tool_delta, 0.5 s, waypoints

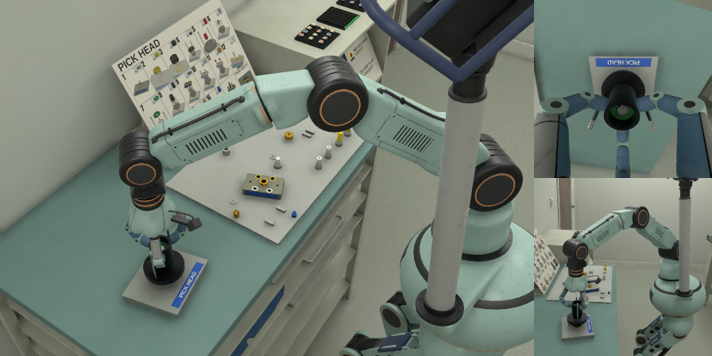R -208 927 730, 2 100 1, -78 2 -63, 38, tips 0 -29 132, 23 13 132, -23 13 132. Base. Camera 1041, 1 70 71, 100 -1 0

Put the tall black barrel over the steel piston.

R500500504500500500485t500510496i485492492m515492491 B500500500
